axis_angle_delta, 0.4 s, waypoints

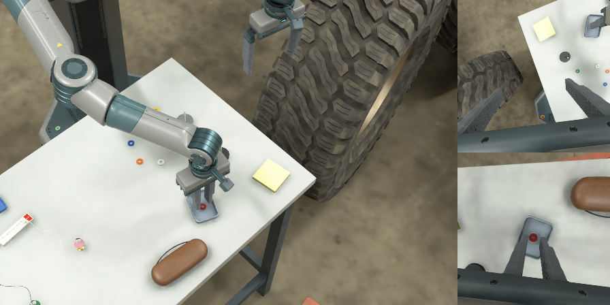R 788 -78 37, 0 0 -100, 0 -100 0, 25. L 653 204 303, 0 0 -100, 0 -100 0, 128. Camera 1465 -525 1519, -43 33 -84, 55 84 5

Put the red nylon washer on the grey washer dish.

right position: 0.0 0.0 7.4; rotation: -0.70 -0.19 -0.69 0.2; gripper: 4.5
left position: 0.0 0.0 0.0; rotation: 0.52 -0.85 0.00 0.1
